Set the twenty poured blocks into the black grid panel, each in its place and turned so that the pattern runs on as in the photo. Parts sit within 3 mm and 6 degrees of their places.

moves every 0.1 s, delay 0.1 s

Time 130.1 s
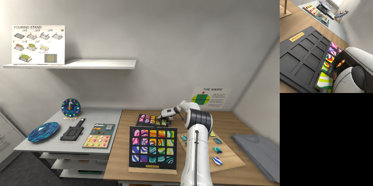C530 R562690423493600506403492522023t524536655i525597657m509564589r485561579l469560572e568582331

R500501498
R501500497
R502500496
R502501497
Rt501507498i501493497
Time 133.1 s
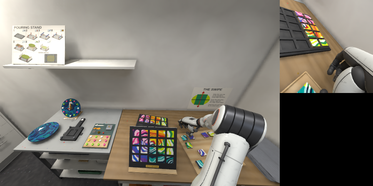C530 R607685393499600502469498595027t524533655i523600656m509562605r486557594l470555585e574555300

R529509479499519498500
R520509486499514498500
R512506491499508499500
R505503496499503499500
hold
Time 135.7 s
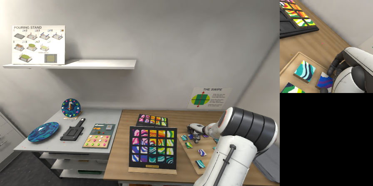C530 R617694386500600500491500600022t524536655i524597656m509562605r486557594l470555584e577556300

R500494499t500507498i501493498m500500495r500500496l501501496
R499489500t501508498m500500496r500500496l501501496
R496482504500501500500t501509497i501492497m500500496r500500496
R491477509500502500500t501510497i501491497m500500496r500501496l500501497
R485472517500505500500m500500496r500501496l500501497
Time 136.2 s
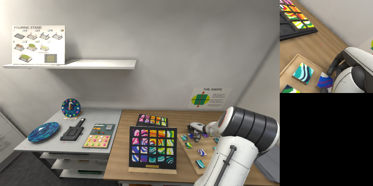C530 R616688387500600500492500600022t524537655i524597656m509562596r486557586l470557577e574553297

R479470523499507500500m500500496r499501496l500501497
R474468528499509500500m500500496r499501497l500501497
R472469529500510500500
R472475526500510500500m500502498r500502498l500501498
R474484520500510500500
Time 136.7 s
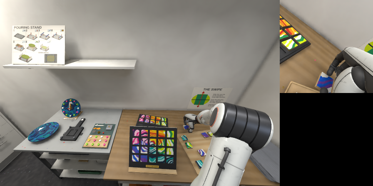C530 R606674399500600499505501600022t524537655i524597657m509562591r486558581l469558573e564549296

R475490516500510500500
R476491515500510500500m500500499r499502499
R478493513500510500500
R478495510500509500500
R479496508500509500500
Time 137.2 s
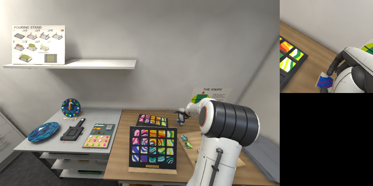C530 R592668409501600498526502597022t524537655i524597657m509564589r485561579l469559572e555547297

R478497506500510500500
R479499505500510500500
R479499505500510500500
R476500505499511500500
R473502504499513500500
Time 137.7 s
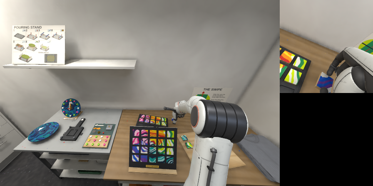C530 R581668413500600498541502591022t524537655i524597657m509564589r485561579l469559572e551546298

R471503504500514500500
R466504504500516500500
R457506504499521501500
R449509504499525501500
R448510503499525500500
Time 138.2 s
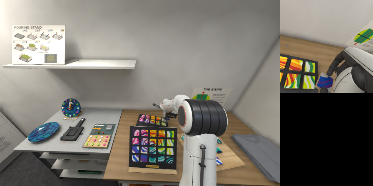C530 R563670415499600497567503574022t524537655i524597657m509564589r485561579l469559572e542548303

R448511502498525501500
R447512501498526501500
R447512502498525501500
R446511503499525502500
R447510504499526502500
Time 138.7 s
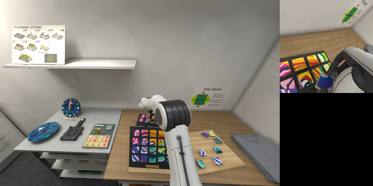C530 R535676417497600497594504534022t524537655i524597657m509564589r485561579l469559572e527559315

R448510504498526502500
R450512503498524503500
R457516502499520503500
R466517502499516502500
R478514501499511502500
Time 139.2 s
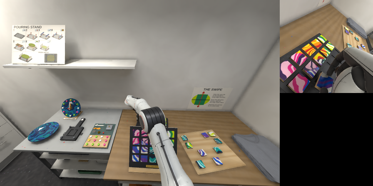C530 R508682420495600499599505489022t524537655i524597657m509564589r485561579l469559572e513579329

R488508500499506502500
R496503499
R500500499500500502500
R501499500
hold
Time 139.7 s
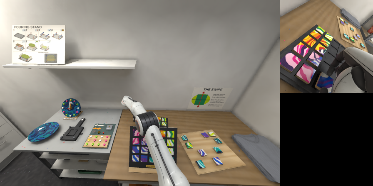C530 R501686420493600499597506478022t524537655i524597657m509564589r485561579l469559572e510588332

R501502499499500501500
R501506499498500501500
R501508500498500501500
R501507500
R501504499
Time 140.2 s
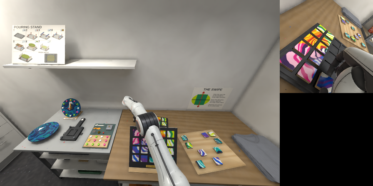C530 R501688420492600497597507477022t524537655i524597657m509564589r485561579l469559572e510590333

R501501499
R502500500
R504500501
R504500501
R502501500
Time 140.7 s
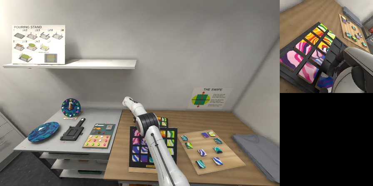C530 R502690421492600496597507478022t524537655i524597657m509564589r485561579l469559572e510591334

R501501499t500505498i501495498
Rt500501500i500499500
Rt500499500i500501500
Rt500498500i500502500
Rt500497500i499503500
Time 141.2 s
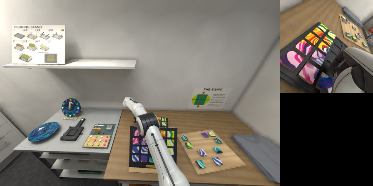C530 R502691421492600496597507477023t523536655i524597657m509564589r485561579l469559572e510592334

Rt500497500m500498507r500499502l500499502
Ri500501500m500497510r500497509l501497507
Rm500498510r500498506l501498505
R501497499m500500508l501498507
R501492499m500501506r500500503l501499506
